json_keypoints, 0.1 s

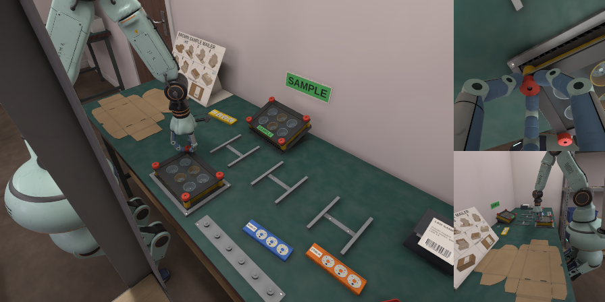R 299 -158 68, 1 0 -100, -85 -52 -1, 19, tips 0 -17 146, 16 5 145, -13 12 145. Base. Camera -68 -844 694, 48 59 -65, 75 -66 -4
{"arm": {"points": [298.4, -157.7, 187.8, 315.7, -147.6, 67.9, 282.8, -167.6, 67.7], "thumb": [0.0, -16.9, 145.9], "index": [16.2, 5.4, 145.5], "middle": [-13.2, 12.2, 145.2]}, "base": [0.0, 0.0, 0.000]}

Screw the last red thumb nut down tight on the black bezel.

{"arm": {"points": [297.5, -158.1, 188.8, 308.8, -152.7, 68.9, 288.0, -163.5, 68.7], "thumb": [0.0, 8.6, 130.4], "index": [-17.8, -6.6, 121.5], "middle": [11.8, -11.8, 123.2]}, "base": [0.0, -0.2, 0.000]}
